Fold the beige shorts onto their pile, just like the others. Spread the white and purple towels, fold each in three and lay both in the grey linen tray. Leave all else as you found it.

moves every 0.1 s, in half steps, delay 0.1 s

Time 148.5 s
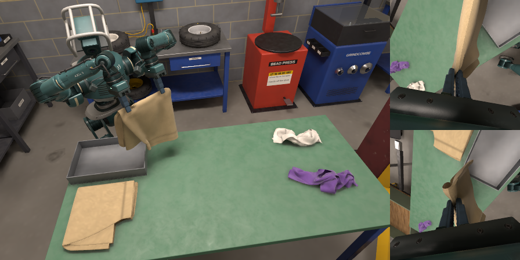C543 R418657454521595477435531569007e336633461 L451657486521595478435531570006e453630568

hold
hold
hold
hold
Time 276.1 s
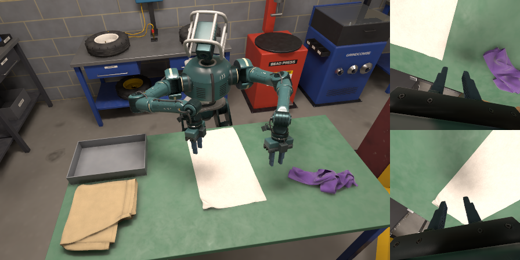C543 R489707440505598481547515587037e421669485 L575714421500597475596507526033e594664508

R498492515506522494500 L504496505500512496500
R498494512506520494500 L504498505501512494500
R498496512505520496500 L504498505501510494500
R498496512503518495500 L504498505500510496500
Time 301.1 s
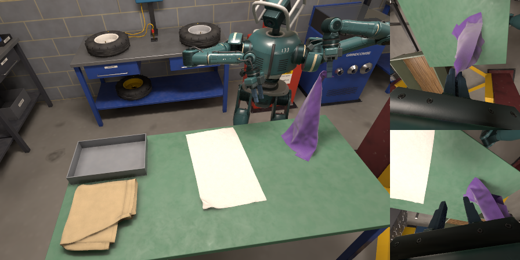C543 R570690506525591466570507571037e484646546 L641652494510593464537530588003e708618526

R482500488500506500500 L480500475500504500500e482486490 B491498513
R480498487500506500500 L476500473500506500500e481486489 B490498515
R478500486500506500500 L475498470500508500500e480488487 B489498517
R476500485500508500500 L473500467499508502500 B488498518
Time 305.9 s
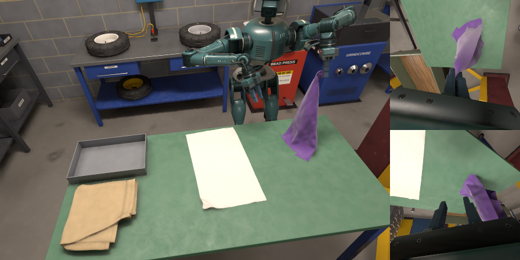C543 R571692510538583459568505573037e483655563 L639653496510593464527532591003e682614572

R504514518487494482500 L488502509499486506500
R505514521487494482500 L488502509498486508500
R506514522487494479500 L488502509498486508500
R505514521487494479500 L488502509498486508500
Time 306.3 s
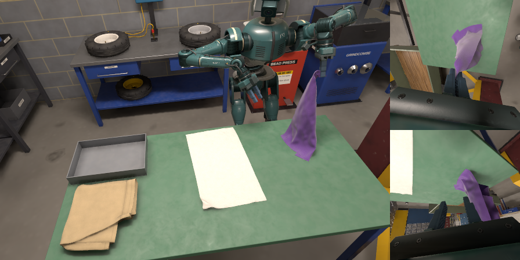C543 R572695514551572453566503575037e477659571 L636654498509593464515534593003e682613572

R504514523487494479500 L485502510498486508500
R505514523485494478500 L485502510498484508500
R505514523485494478500 L487502511499484506500
R504514523485494478500 L488502509499484506500
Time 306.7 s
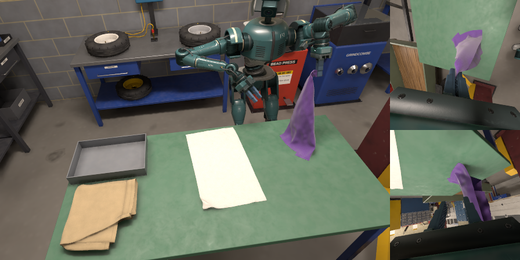C543 R573698519564557448563500578037e472662581 L633654500508593464503536593003e682612573

R504514523484496480500 L486504508498484508500
R504514523486496481500 L485504510498484508500
R504512523486494481500 L488502509498486508500
R502510517488494484500 L492502507499490506500
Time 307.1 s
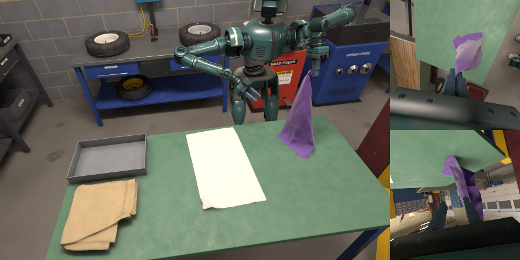C543 R574701524573540445560500580037e469663589 L630655502507593463490537592003e681611573

R501506514492496489500 L493502505500492504500
R501504510494498490500 L494500503500492504500
R501504510494498490500 L494500503500492504500
R501506510493498492500 L495502504501494503500
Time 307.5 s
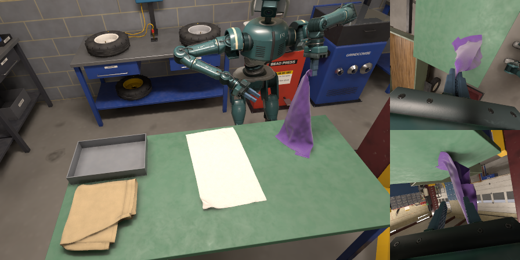C543 R574703527578531445558499582037e468664592 L629655503506593463483537591003e681611573

R501506510493498492500 L495502504499494502500
R501504510494498490500 L495500504498494504500
R501504510494496490500 L493500505498494504500
R503504511492496489500 L493500505500492504500
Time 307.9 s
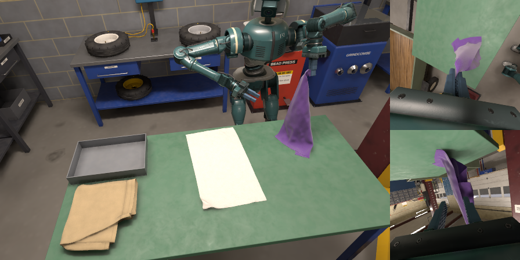C543 R574704530581523445556499583037e468665593 L627655504506593463478537590003e681611573

R503506515489496487500 L492502507500490504500
R503508520488496484500 L492502507499488506500
R503510520490496485500 L490502506499488506500
R504508518492494486500 L490502506500490504500
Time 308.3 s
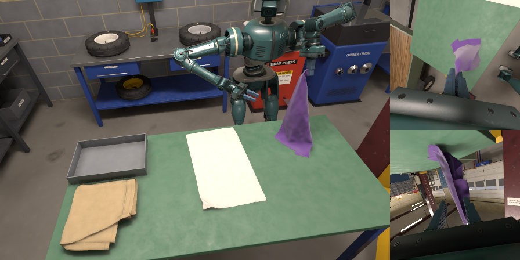C543 R575706533584510446554500584037e468667593 L626656506505593463469537588003e680610574

R503506515492496486500 L492502507500492504500
R502504513492496489500 L494502506498494504500
R501504507 L496500503499496502500
R499502502
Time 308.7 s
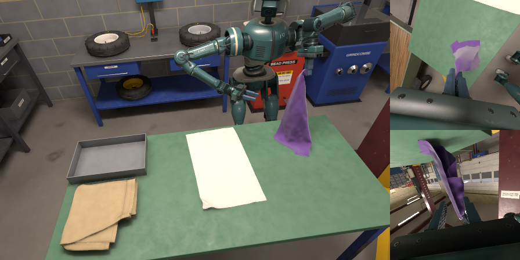C543 R575707536586500449551500586037e469670593 L624656507505593462464537586003e680610574

hold
hold
hold
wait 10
L499498506501494503500e498492508
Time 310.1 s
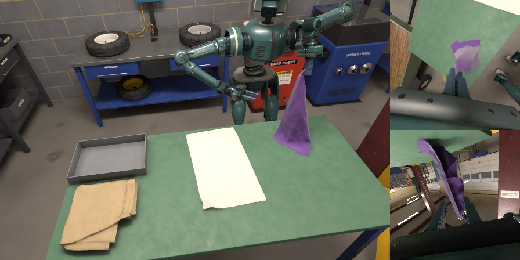C543 R575707536586500449551500586037e469670593 L624656507505593463463536586003e680610574

L496498511500488504500
L494496515500486504500
L492496514502484505500
L491498516501484507500
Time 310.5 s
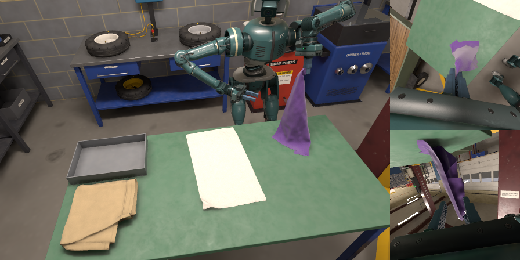C543 R575707536586500449551500586037e468670593 L623655509505593463455535582003e679608575

L493498517501482507500
L494496519501480507500
L492496518501480507500
L491496520501480507500
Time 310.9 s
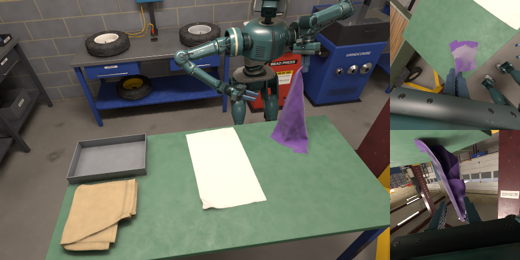C543 R575707536586500449551500586037e468670593 L621655513505593465442532575003e679606577

L493496521501478507500
L492496523500478509500
L492496523501476510500
L492496523501476510500
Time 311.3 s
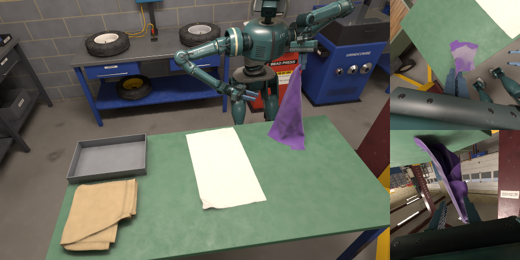C543 R575707536586500449551500586037e468670593 L619654518505594466429528565003e678604579

L490496522501476510500
L492496523501474510500
L492496523502474508500
L491496525501474510500
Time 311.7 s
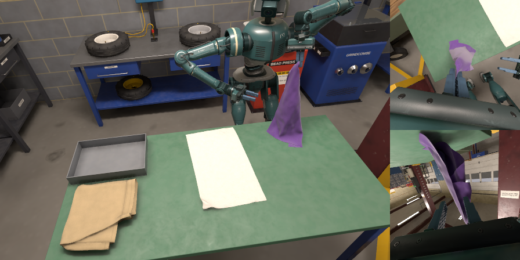C543 R575707536586500449551500586037e468670593 L618653522505594468417522552003e678602581

L491496525500472509500e497484519
L493498526501472510500e497484519
L494498524501472510500
L494500524501472510500
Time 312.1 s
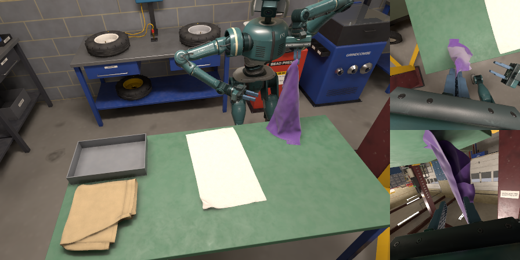C543 R575707536586500449551500586037e469670593 L616653528505595470406515532003e677599584

L494498524500472512500
L494498524500472512500
L495500525501470510500
L495500525501470507500
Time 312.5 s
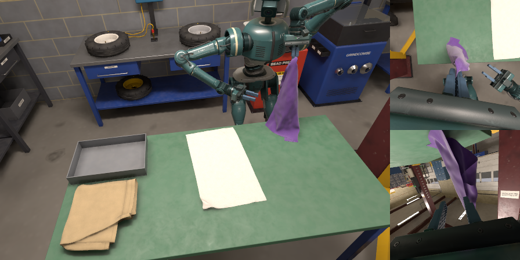C543 R575707536586500449551500586037e469670593 L614652534503596471401507510003e677597587

L495500525501470507500
L495500525501470507500
L496500523502470508500
L496500523502470508500
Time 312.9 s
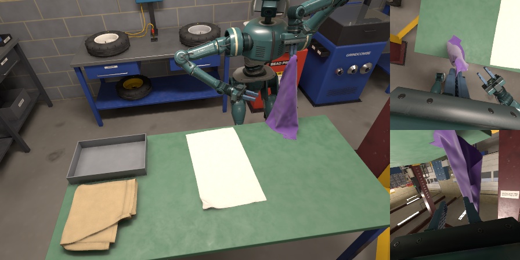C543 R575707536586500449551500586037e469670593 L613652538504596472400502490003e676595591

L496500523501472507500
L496500523501472507500e494484524
L497500521501470507500e495486522
L497500521501470507500e503496511
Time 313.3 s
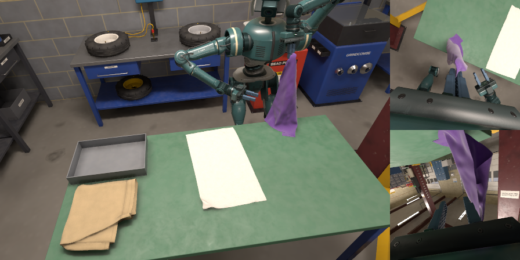C543 R575707536586500449551500586037e469670593 L613652544505597474406496466003e675592595

L497500521501472507500e509502500
L500500521501474507500e510500503
L500500521501474507500e510502503
L498500520501474507500e510504499
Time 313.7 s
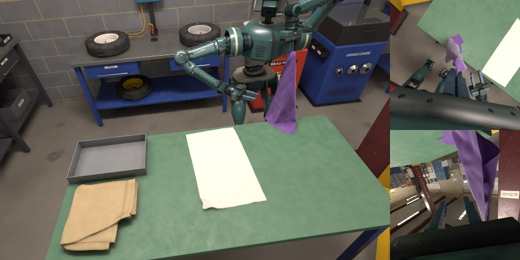C543 R575707536586500449551500586037e469670593 L612652549505597476416491447003e676591596

L498500520501474507500e506502501
L499500518501474507500e507502499
L499498518501476507500e509504496
L500500516501476507500e506502501
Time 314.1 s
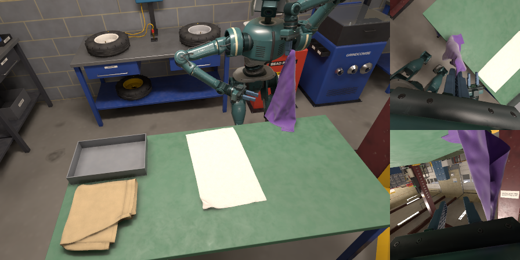C543 R575707536586500449551500586037e469670593 L612652553504597477428487432003e677592597

L500500516502476505500e502498508
L500500516500478504500e505500503
L501500514500480504500e510506494
L500500512502480505500
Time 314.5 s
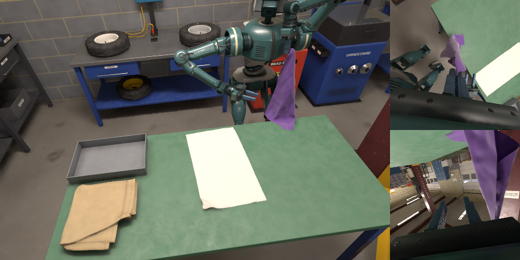C543 R575707536586500449551500586037e469670593 L612652557504597478442484420003e679592597

L500500512502482505500
L499500513500484504500
L500500512500484504500
L501500510500484504500
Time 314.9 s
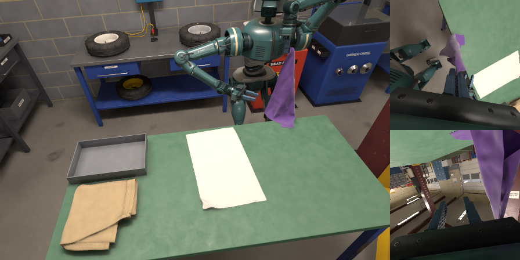C543 R575707536586500449551500586037e469670593 L612652559503598479453483413003e680592598

L502500508500486504500
hold
hold
hold
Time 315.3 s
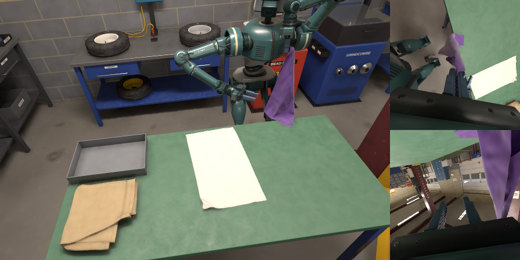C543 R575707536586500449551500586037e469670593 L612652561502598479461482410003e680591600

hold
hold
hold
hold
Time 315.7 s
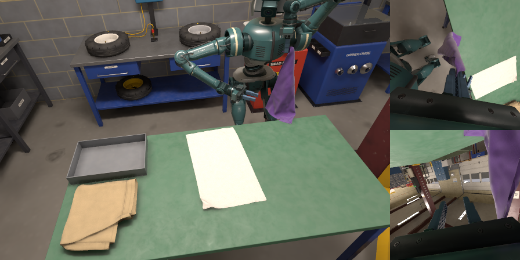C543 R575707536586500449551500586037e469670593 L612652561502598479461482410003e680591600

hold
hold
hold
hold
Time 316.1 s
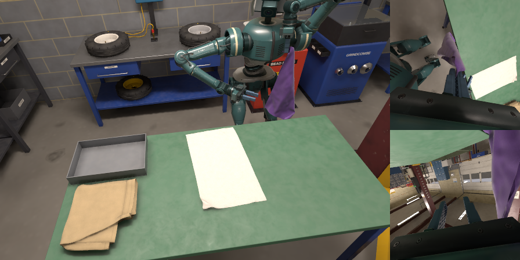C543 R575707536586500449551500586037e469670593 L612652561502598479461482410003e680591600

hold
hold
hold
hold
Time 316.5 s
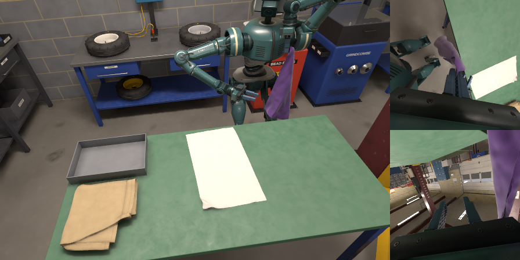C543 R575707536586500449551500586037e469670593 L612652561502598479460482410003e680591600

hold
hold
hold
hold
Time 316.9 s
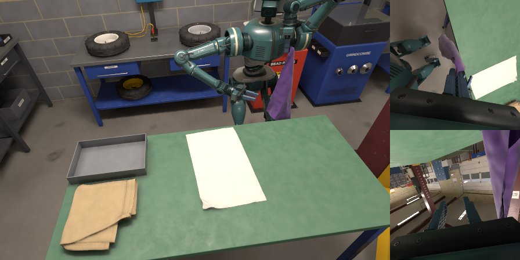C543 R575707536586500449551500586037e469670593 L612652561502598479460482410003e680591600

hold
hold
hold
hold
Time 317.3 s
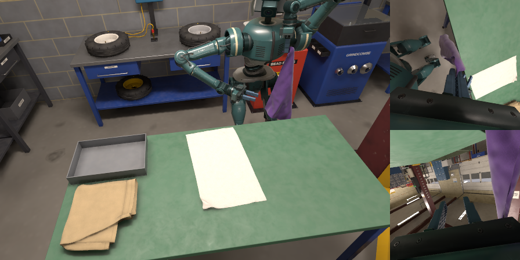C543 R575707536586500449551500586037e469670593 L612652561502598479460482410003e680591600

hold
hold
hold
hold
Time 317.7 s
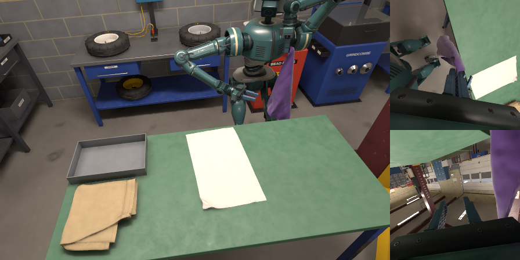C543 R575707536586500449551500586037e469670593 L612652561502598479460482410003e680591600

hold
hold
hold
hold
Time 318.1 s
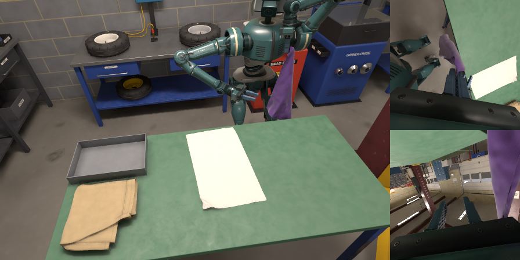C543 R575707536586500449551500586037e469670593 L612652561502598479461482410003e680591600

hold
hold
hold
hold
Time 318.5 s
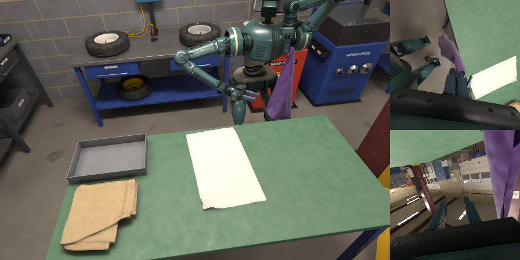C543 R575707536586500449551500586037e469670593 L612652561502598479461482410003e680591600

hold
hold
hold
hold
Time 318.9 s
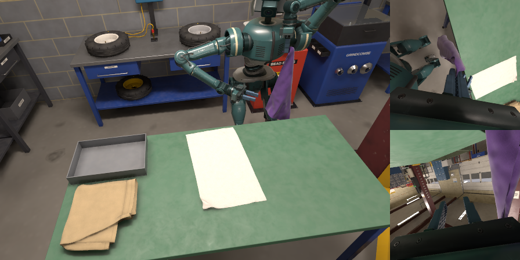C543 R575707536586500449551500586037e469670593 L612652561502598479461482410003e680591600

hold
hold
hold
hold
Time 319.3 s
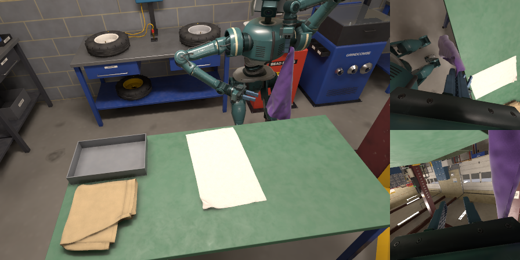C543 R575707536586500449551500586037e469670593 L612652561502598479460482410003e680591600

hold
hold
hold
hold
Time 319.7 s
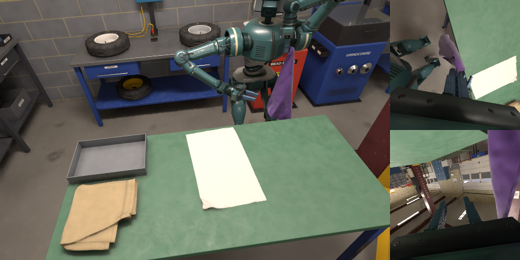C543 R575707536586500449551500586037e469670593 L612652561502598479460482410003e680591600

hold
hold
hold
hold
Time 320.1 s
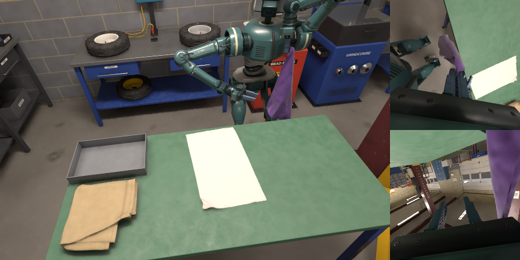C543 R575707536586500449551500586037e469670593 L612652561502598479460482410003e680591600

hold
hold
hold
hold
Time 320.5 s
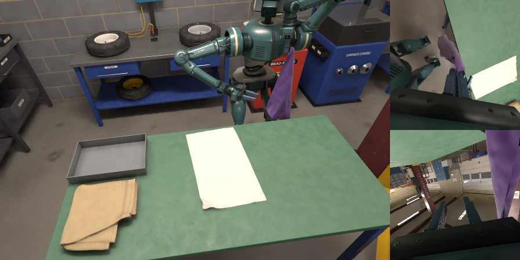C543 R575707536586500449551500586037e469670593 L612652561502598479460482410003e680591600

hold
R506500506 L504500502500496500500
R513500509500498500500 L508500502502492501500
R517502511 L512498500501490503500
R518502512500498500500 L513498501499488502500
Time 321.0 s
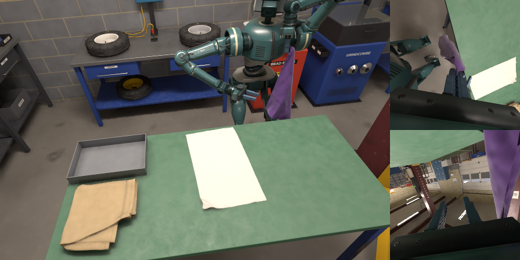C543 R576707537586500449551500586037e469671592 L613653561503598479462482409003e681591600

R520502513500496500500e504520500 L515500502499488502500
R521502516500496500497 L515500502501488503500
R523502517 L516500500502486501500
R525502516500496500500 L516500500502484501500
